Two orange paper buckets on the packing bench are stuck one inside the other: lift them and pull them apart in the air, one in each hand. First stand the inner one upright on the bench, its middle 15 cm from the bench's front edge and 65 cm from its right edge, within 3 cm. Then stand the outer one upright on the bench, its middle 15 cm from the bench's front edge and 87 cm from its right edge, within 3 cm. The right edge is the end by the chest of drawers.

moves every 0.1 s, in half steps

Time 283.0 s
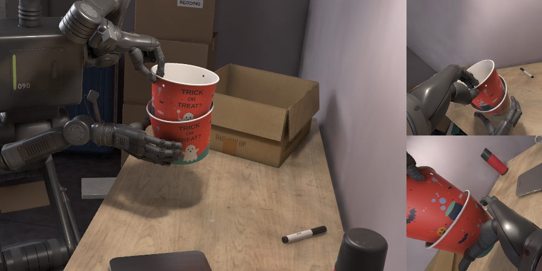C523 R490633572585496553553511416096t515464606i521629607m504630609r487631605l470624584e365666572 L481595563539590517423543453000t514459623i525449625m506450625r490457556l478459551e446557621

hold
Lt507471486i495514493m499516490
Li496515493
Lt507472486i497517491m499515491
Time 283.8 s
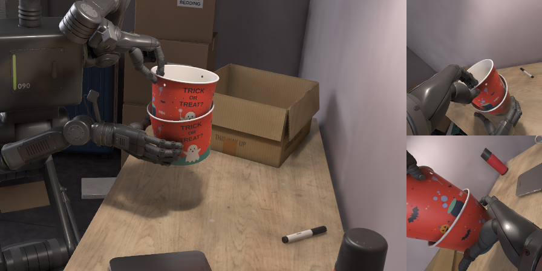C523 R490633572585496553553511416096t515464606i521629607m504630609r487631605l470624584e365666572 L481595563539590517423543453000t516458623i522448625m506450625r490457556l478459551e446557621

hold
Lt502473486i497519490m499515490
Rt500504504i500496504m500496504r500495504l501496505
Rt500505505m500495505r500494505l502495506
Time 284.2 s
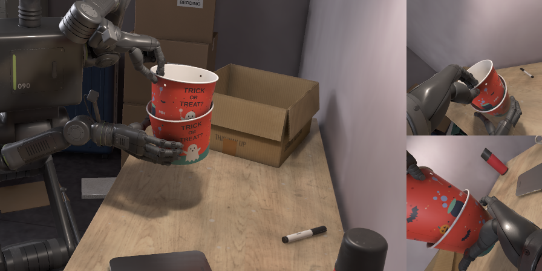C523 R490633572585496553553511416096t515465608i521628609m504628610r487629607l470622587e365666572 L481595563539590517423543453000t517458623i524449625m506450625r490457556l478459551e446557621

Ri500495504m500495504r500494505 Li496515492
Rt500503503i500495504m500494504r500494504l501497503 Li496513493m499516489
Rt500503502i500495504m500496503r500496503
Rt500503502
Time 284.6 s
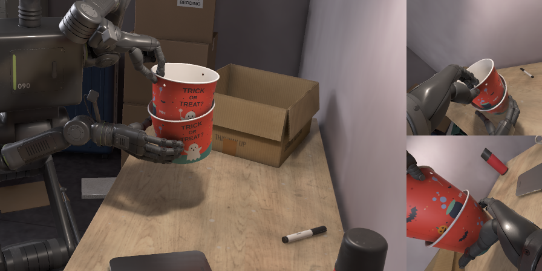C523 R490633572585496553553511416096t515470612i521622614m504622615r487622612l472618591e365666572 L481595563539590517423543453000t516458623i526448625m505450625r490457556l478459551e446557621

Rt500503502
Rt500503501i500497501m500498500 Li494513494m499516490
Rt500509505i500493503m500496501 L498498501498500501500
Rt500498499i501500500m500501500 L499498503496500505500
